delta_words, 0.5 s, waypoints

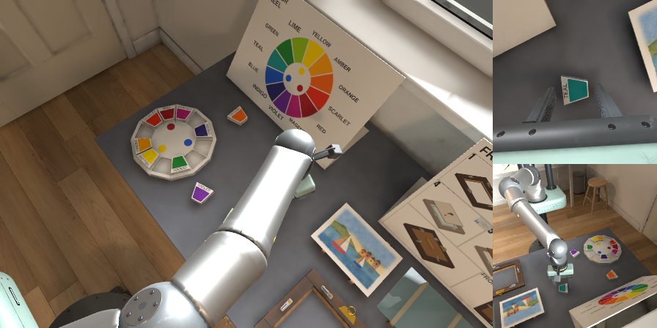R 148 726 278, 19 98 7, 36 0 -93, 58. Camera 771, 3 91 42, 100 -3 0

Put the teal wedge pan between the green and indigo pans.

R down 22 near 1 tipaway 0
